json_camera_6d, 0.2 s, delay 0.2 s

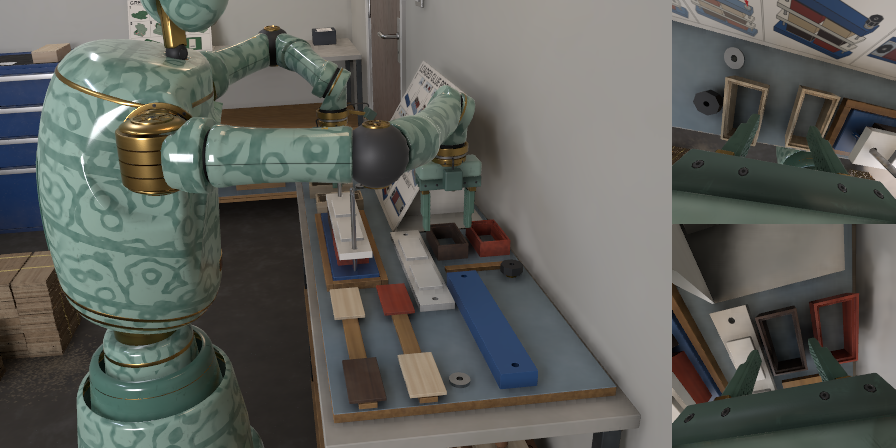R 207 -4 1266, 5 92 39, 99 -8 7, 66. L -1 -105 1509, 4 92 38, 10 37 -92, 66. Base. Camera 572, -5 -92 -39
{"right": {"position": [0.207, -0.004, 1.266], "rotation": [-0.091, -0.389, 0.917, 0.995, -0.079, 0.065], "gripper": 0.066}, "left": {"position": [-0.001, -0.105, 1.509], "rotation": [0.994, -0.077, 0.073, 0.096, 0.374, -0.922], "gripper": 0.066}, "base": [0.000, 0.000, 0.000]}

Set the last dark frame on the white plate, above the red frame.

{"right": {"position": [0.208, 0.017, 1.275], "rotation": [-0.091, -0.388, 0.917, 0.995, -0.079, 0.066], "gripper": 0.066}, "left": {"position": [-0.001, -0.104, 1.509], "rotation": [0.994, -0.077, 0.073, 0.096, 0.374, -0.922], "gripper": 0.066}, "base": [0.000, 0.000, 0.000]}
